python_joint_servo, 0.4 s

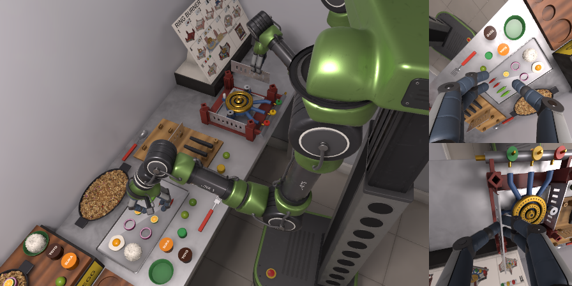R joints 33 -8 121 -25 -96 -118, 357 -424 1015, 11 17 -98, 17 97 19, 0, tips 0 -6 144, 12 7 146, -12 6 146. L joints 4 2 119 -19 -85 -155, 502 283 1073, 0 0 -100, 84 55 0, 39, tips 0 28 145, 12 -28 146, -12 -27 147. Torso joints 786. Base. Camera 102 650 2011, 25 -54 -80, -95 -31 -9
right.servo_j([0.582, -0.143, 2.108, -0.437, -1.677, -2.054])
right.gripper.move(0.000)
right.move_thumb(0.000, -0.006, 0.144)
right.move_index(0.012, 0.007, 0.146)
right.move_middle(-0.012, 0.006, 0.146)
left.servo_j([0.066, 0.027, 2.081, -0.324, -1.477, -2.703])
left.gripper.move(0.039)
left.move_thumb(0.000, 0.028, 0.145)
left.move_index(0.012, -0.028, 0.146)
left.move_middle(-0.012, -0.027, 0.147)
torso.move(0.786)
base.move(0.000, 0.000, 0.000)

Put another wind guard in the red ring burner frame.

right.servo_j([0.584, -0.172, 2.095, -0.427, -1.626, -2.029])
right.move_thumb(0.000, 0.026, 0.120)
right.move_index(0.012, -0.021, 0.128)
right.move_middle(-0.012, -0.024, 0.126)
left.move_index(0.012, -0.027, 0.147)
left.move_middle(-0.012, -0.028, 0.147)
